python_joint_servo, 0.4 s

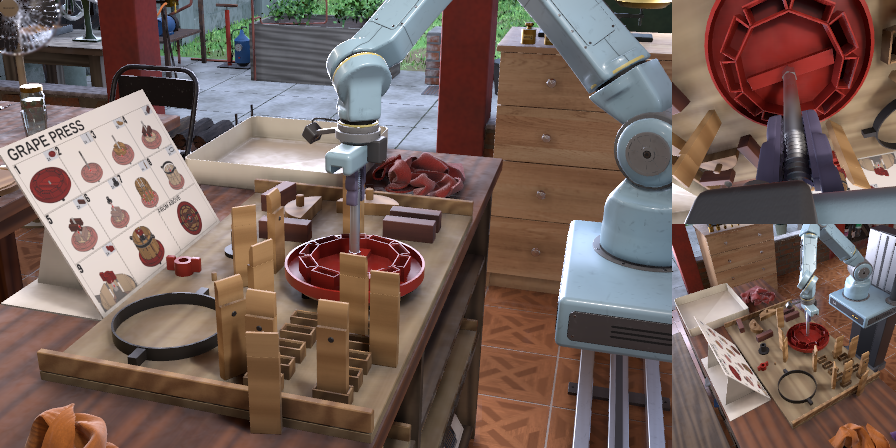R joints 23 40 53 112 -57 57 -135, 509 114 174, 0 1 -100, 13 99 1, 15. Torso joints 583. Base. Camera 167 1302 621, 28 -88 -37, -95 -30 0
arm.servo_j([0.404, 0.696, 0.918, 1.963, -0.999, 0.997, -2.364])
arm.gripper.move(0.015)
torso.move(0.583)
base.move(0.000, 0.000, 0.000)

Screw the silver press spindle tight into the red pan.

arm.servo_j([0.389, 0.676, 0.885, 1.969, -0.956, 0.969, -2.188])
arm.gripper.move(0.000)
